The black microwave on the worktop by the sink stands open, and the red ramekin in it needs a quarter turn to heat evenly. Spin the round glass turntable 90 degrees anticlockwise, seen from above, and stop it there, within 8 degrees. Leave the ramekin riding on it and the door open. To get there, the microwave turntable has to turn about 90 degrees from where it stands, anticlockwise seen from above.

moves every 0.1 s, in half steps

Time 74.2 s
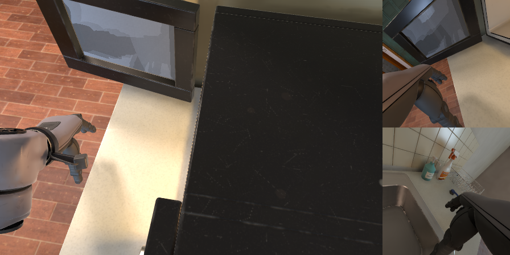C557 R469608085504600499530498405096t515488623i526605624m505606625r484606622l460602603e387588136 L448629315504600500505500400096t515512623i526395624m505394625r484394622l460398603e367599292

hold
Lt507496501i500497499m500499500
Lt537474501i501491496m500491499r500496499
Lt557443487i503475486m500478495r499486495l499495497
Lt549419467i504468477m500461483r497472485l498490493
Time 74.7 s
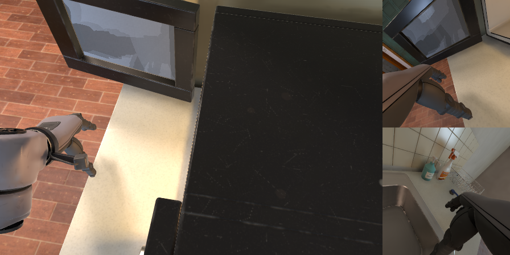C557 R469608085504600499530498405096t515488623i526605624m505606625r484606622l460602603e387588136 L448629315504600500505500400089t553487623i527385620m505383624r483388620l460397603e367599292

Lt509413453i503471476m500465479r497470480l496483486
Lt485440464i502485485l496484484
Li500496496m500492492r499491492l498493493
Lt489492497i500503503m500499499
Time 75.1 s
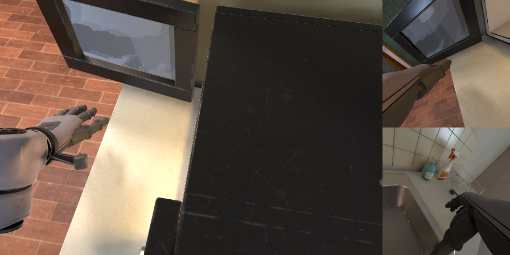C557 R469608085504600499530498405096t515488623i526605624m505606625r484606622l460602603e387588136 L448629315504600500505500400032t563401576i530360601m505348603r480358601l456381589e367599292

Lt495506507i497525519m500522516r501511509l500499498
Lt492521512i494559528m500576519r505550521l505523513
Lt482535511i492579519m500601483r508590499l513563508
Lt470544501i494565504m500577454r507584459l516577476
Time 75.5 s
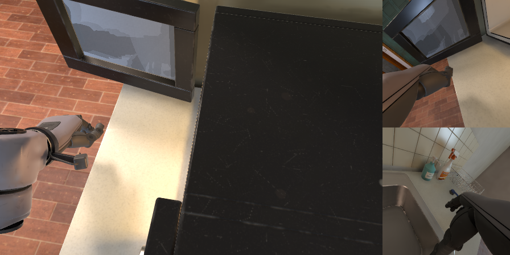C557 R469608085504600499530498405096t515488623i526605624m505606625r484606622l460602603e387588136 L448629315504600500505500400000t551418587i524415629m505425620r486413620l463411605e367599292

Lt472535495m500531455r503547450l510551458
Lt482521494r500512469l503518467
Lt490510497i500503499m500501494
Lt496504497i500503499r500500495l500500495
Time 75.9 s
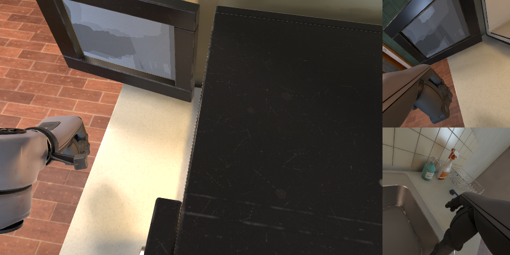C557 R469608085504600499530498405096t515488623i526605624m505606625r484606622l460602603e387588136 L448629315504600500505500400000t523454583i521451625m505456575r489461570l473463564e367599292

L500496507506504498500t498502498l500499496
L502492520513510494500t499501498i500501500
L503488532520516491500r500500499l500500499
L503484539526518489500
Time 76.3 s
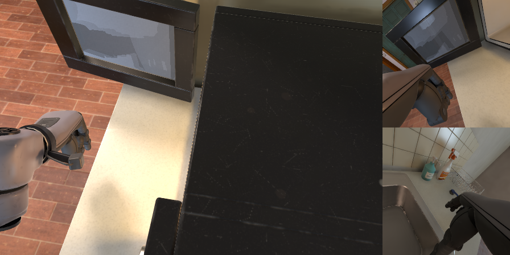C557 R469608085504600499530498405096t515488623i526605624m505606625r484606622l460602603e387588136 L449628319508599508499508400000t521456580i520452625m505457574r489460567l473462560e364599294

L503482542530520487500
L504482544530522487500
L502482545530522487500
L504484544530520487500
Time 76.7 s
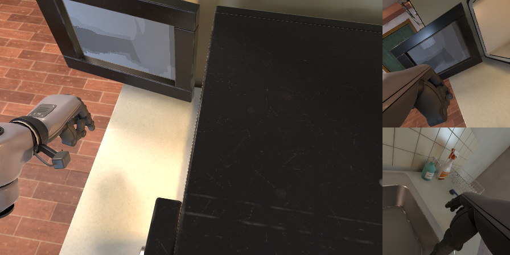C557 R469608085504600499530498405096t515488623i526605624m505606625r484606622l460602603e387588136 L450624329520594527485530406000t521456580i520453625m505457574r489460566l473462560e356597300

L502484545531520485500
L502484545530522487500
L502484545530522487500
L504486544530520487500
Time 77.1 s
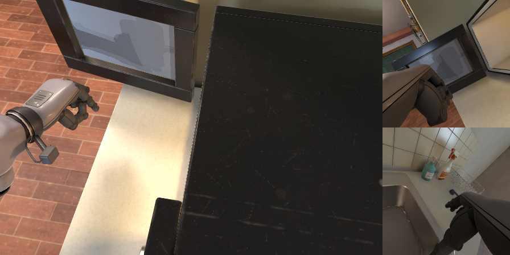C557 R469608085504600499530498405096t515488623i526605624m505606625r484606622l460602603e387588136 L451620339533584543476552418000t521456580i520453625m505457574r489460566l473462560e348591310

L504486544530520487500
L503484547530522487500
L503486542525520487500
L502490535520516491500
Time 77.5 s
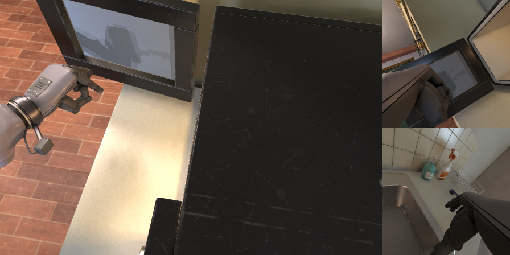C557 R469608085504600499530498405096t515488623i526605624m505606625r484606622l460602603e387588136 L452616349548570553470569435000t521456580i520453625m505457574r489460566l473462560e344582321

L500494522513510494500
hold
hold
hold
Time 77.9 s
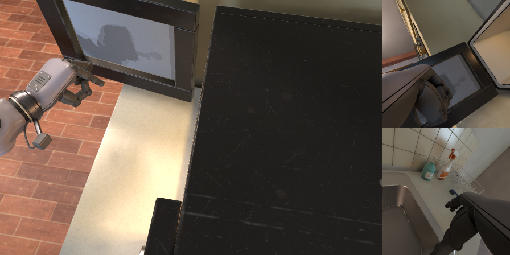C557 R469608085504600499530498405096t515488623i526605624m505606625r484606622l460602603e387588136 L453615352552566554469574440000t521456580i520453625m505457574r489460566l473462560e343579324

hold
B503501494
B510505479
B519509461
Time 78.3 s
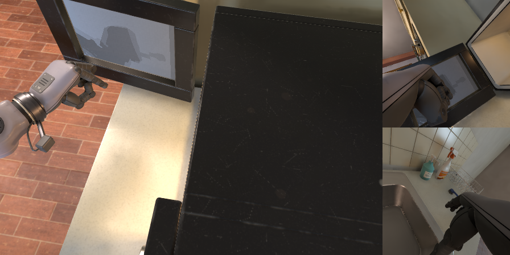C557 R467608083504600499528498404096t515488623i526605624m505606625r484606622l460602603e387588135 L457615349553566553468574441000t521456580i520453625m505457574r489460566l473462560e347580324

B526511446
B529512442
L502500499500500500500 B526511447
B519508461
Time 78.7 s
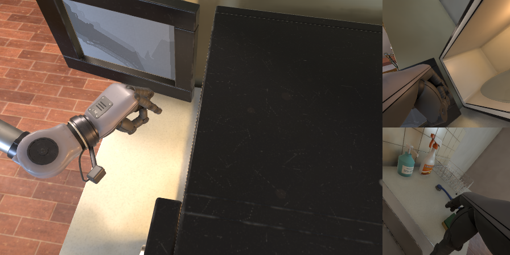C557 R458608067504600498513498401096t515488623i526605624m505606625r484606622l460602603e386588132 L490615332561566544459574447000t521456580i520453625m505457574r489460566l473462560e377580324

B509504480
L494502500
hold
hold
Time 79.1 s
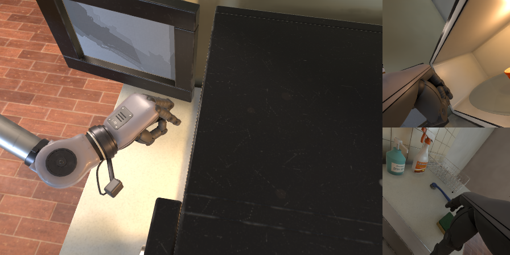C557 R454608063504600498509498400096t515488623i526605624m505606625r484606622l460602603e386588131 L496615327562566542457574448000t521456580i520453625m505457574r489460566l473462560e383580324

hold
hold
L526508510
L552516520499502501500
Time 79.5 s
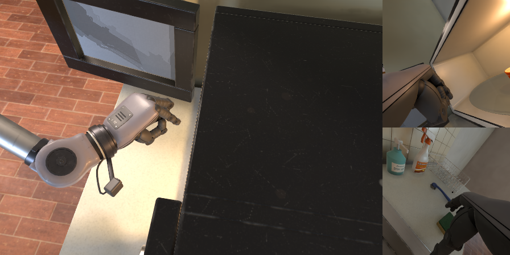C557 R454608063504600498509498400096t515488623i526605624m505606625r484606622l460602603e386588131 L498616328563566542457574448000t521456580i520453625m505457574r489460566l473462560e384580323

L573520530497504503500
L581524533497504503500
L586526536497504503500
L588526535497504503500
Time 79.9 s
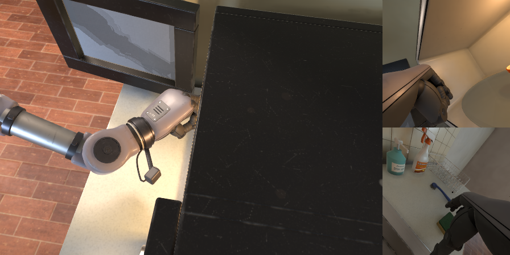C557 R455608063504600498509498400096t515488623i526605624m505606625r484606622l460602603e386588131 L515621335562568539454572448000t521456580i520453625m505457574r489460566l473462560e397584318

L583526533497504503500
L575530531497504503500
L555536523
L529540513
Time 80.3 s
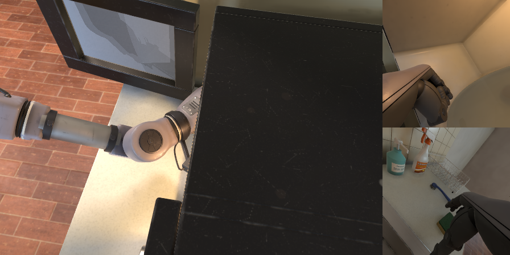C557 R455608063504600498509498400096t515488623i526605624m505606625r484606622l460602603e386588131 L530627341562569537452571448000t521456580i520453625m505457574r489460566l473462560e412585310

L510538504
L503528500
L500514500
hold
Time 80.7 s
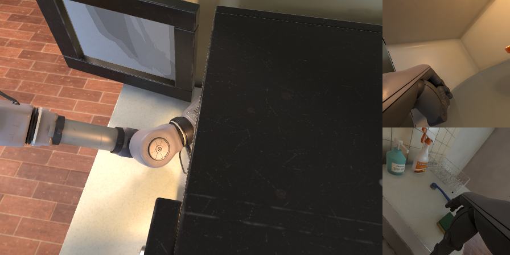C557 R455608063504600498509498400096t515488623i526605624m505606625r484606622l460602603e386588131 L532633341562569537452571448000t521456580i521451625m505457574r489460566l473462560e416586307

hold
Li500502499
L496504499i500503499
L487506493500506503500
L474508487500512503500
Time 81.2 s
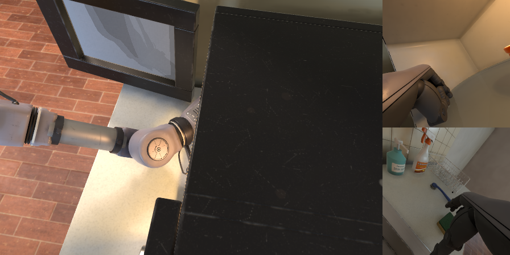C557 R455608063504600498509498400096t515488623i526605624m505606625r484606622l460602603e386588131 L531633341563569536451571449000t521456580i521449626m505457574r489460566l473462560e414586308

L459506473500518500500
L447506460500522500500i499506498
L444506443499528501500i499507498
L448506430499532501500i499508497
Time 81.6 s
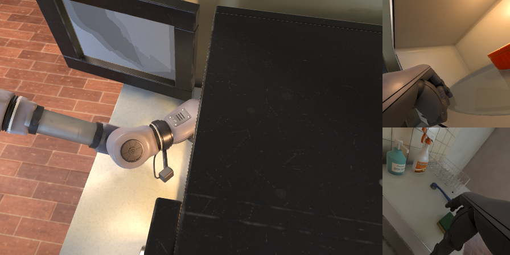C557 R455608064504600498509498400096t515488623i526605624m505606625r484606622l460602603e386588131 L522633333567569526444571457000t521456580i521450626m505457574r489460566l473462560e402585315

L458506421500534500500
L470508415499532501500i499507497
L484506412499534501500
L496506412499534501500i499507497
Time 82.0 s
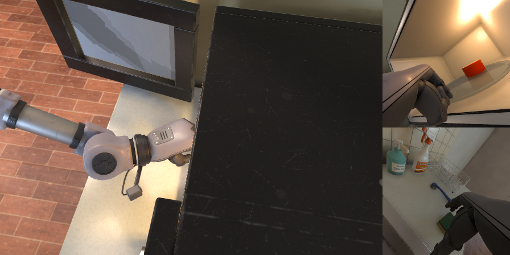C557 R455608064504600498509498400096t515488623i526605624m505606625r484606622l460602603e386588131 L516633315572569510436571471000t521456580i520452625m505457574r489460566l473462560e395583319

L508506420500532503500i500505498
L515506427500528503500
L518506445499520501500
L513504463499516501500
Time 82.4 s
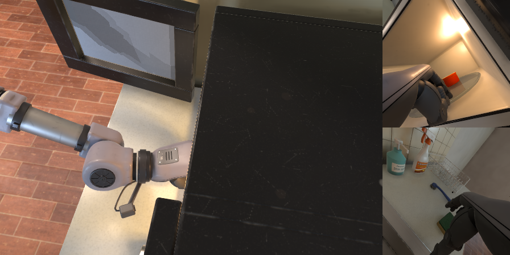C557 R455608063504600498509498400096t515488623i526605624m505606625r484606622l460602603e386588131 L519633301572569497431571483000t521456580i520452625m505457574r489460566l473462560e398583318

L506504481
L501504493
hold
hold
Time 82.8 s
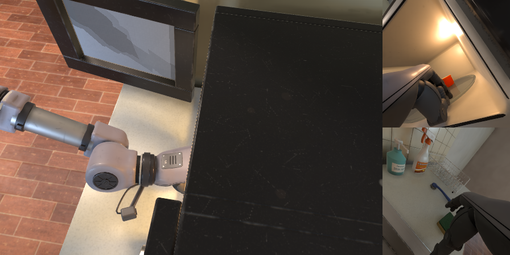C557 R455608064504600498509498400096t515488623i526605624m505606625r484606622l460602603e386588131 L520633298572570494430570486000t521456580i520452625m505457574r489460566l473462560e399583318

L494488500
L489470500
L472452507i500504498
L452448513501500499500i500499501
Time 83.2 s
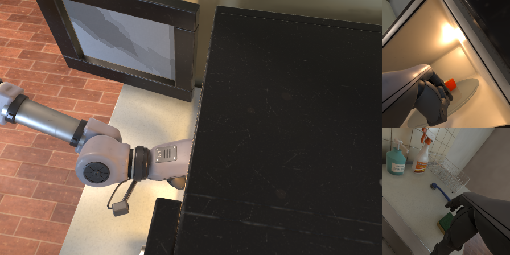C557 R455608063504600498509498400096t515488623i526605624m505606625r484606622l460602603e386588131 L516626299571570494430570486000t521456580i520458622m505457574r489460566l473462560e396580322

L433456520500500497500i500496502
L422468523
L420474525500498497500i500498501
L416474526
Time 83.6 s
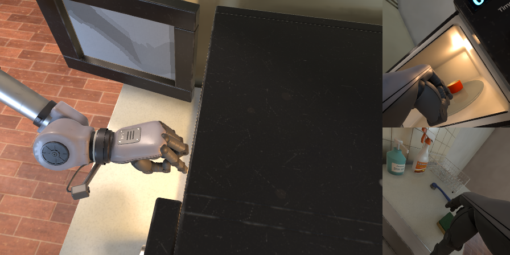C557 R455608063504600498509498400096t515488623i526605624m505606625r484606622l460602603e386588131 L500619304572569494431571485000t521456580i520453624m505457574r489460566l473462560e388566335

L420476525500500497500
L423476524500500497500
L434480521
L447484516500498497500
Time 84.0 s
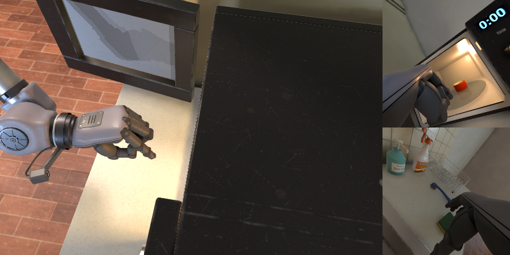C557 R455608064504600498509498400096t515488623i526605624m505606625r484606622l460602603e386588131 L484614309573568495432572485000t521456580i520453624m505457574r489460566l473462560e389543346

L472490510
hold
hold
hold
Li500499500
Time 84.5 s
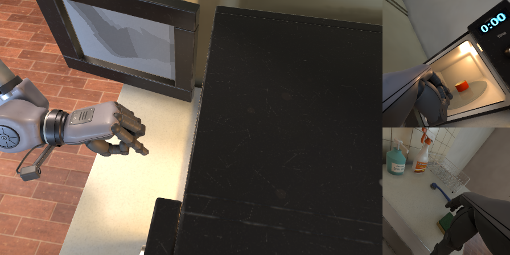C557 R455608063504600498509498400096t515488623i526605624m505606625r484606622l460602603e386588131 L482613310574567495433572485000t521456580i520453624m505457574r489460566l473462560e390542346

Lt500500508i501491503m500500504r500500501
Lt498507527i502476505m500497520r500502513l501502505
Lt496530542i504456504m500477542r500488540l500500526
Lt495553533i505451498m500445544r497458552l496475546
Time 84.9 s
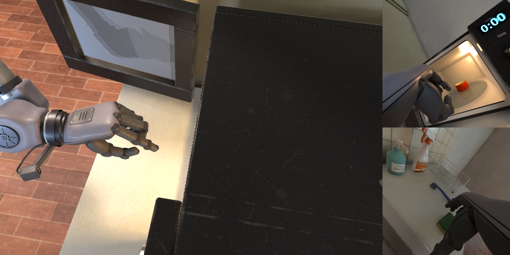C557 R455608063504600498509498400096t515488623i526605624m505606625r484606622l460602603e386588131 L482613310574567495433572485025t518472617i523420629m505445609r489457596l474465578e390542346

Lt496547515m500448528r495433538l489444539
Lt498525501i502483496m500466508l488442516
Lt499510498m500483500r498479500
Lm500491499r499492498l497486496
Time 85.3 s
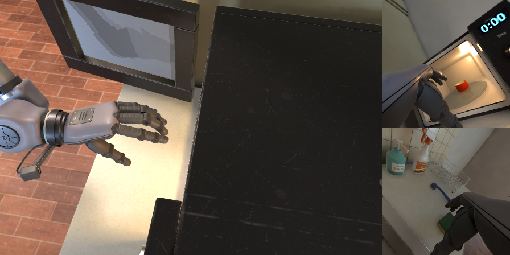C557 R455608063504600498509498400096t515488623i526605624m505606625r484606622l460602603e386588131 L482613310574567495433572485096t515511623i526395625m505396626r484398623l462404606e390542346

hold
Ll499497499
Lr500499500l499497498
hold
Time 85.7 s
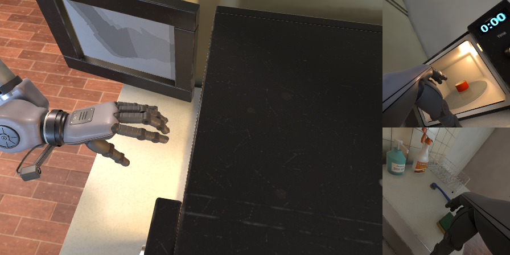C557 R455608063504600498509498400096t515488623i526605624m505606625r484606622l460602603e386588131 L482613310574567495433572485096t515512623i526394624m505393625r484393622l461400604e390542346

hold
hold
hold
hold
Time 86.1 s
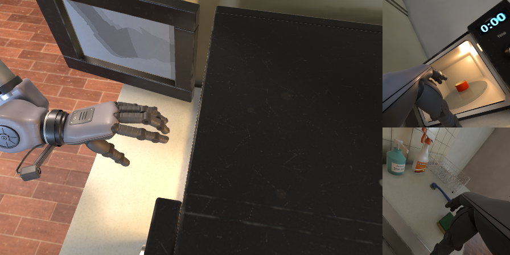C557 R455608063504600498509498400096t515488623i526605624m505606625r484606622l460602603e386588131 L482613310574567495433572485096t515512623i526394624m505393625r484394622l461401605e390542346

hold
hold
hold
hold
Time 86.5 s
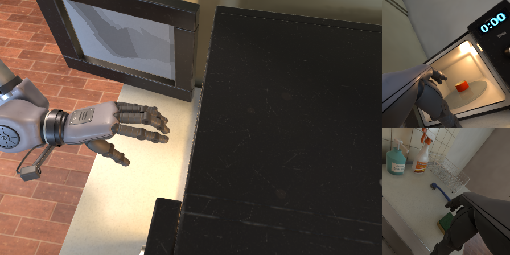C557 R455608063504600498509498400096t515488623i526605624m505606625r484606622l460602603e386588131 L482613310574567495433572485096t515512623i526394624m505393625r484394622l461401605e390542346

done
